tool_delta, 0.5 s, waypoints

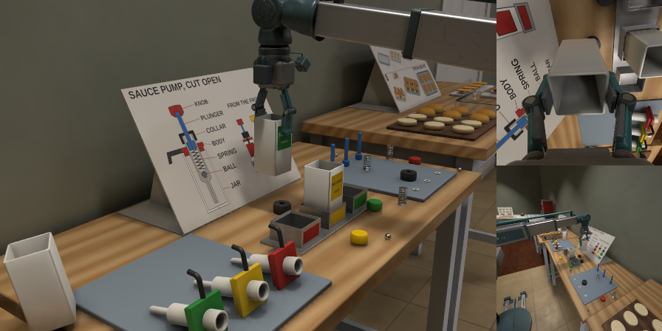R 50 246 1074, -1 100 -1, 75 0 -66, 57. Base. Camera 425, 0 29 96, 100 1 0

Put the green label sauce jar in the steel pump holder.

R590607514501501493491
